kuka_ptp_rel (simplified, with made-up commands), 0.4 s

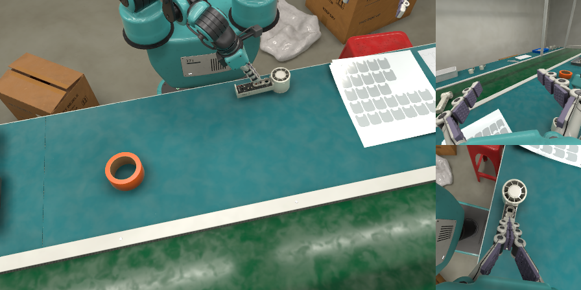R joints -33 9 146 24 77 -63, 310 123 820, -2 46 -89, 100 5 0, 0. L joints 73 4 136 86 101 95, 358 390 1067, 88 -48 -7, -47 -88 11, 116. Torso joints 22. Camera 1051 -67 1714, -51 4 -86, 16 99 -4

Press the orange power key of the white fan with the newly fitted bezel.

R: PTP_REL {A1 -7.62, A2 0.98, A3 -6.58, A4 -13.22, A5 6.39, A6 9.49}
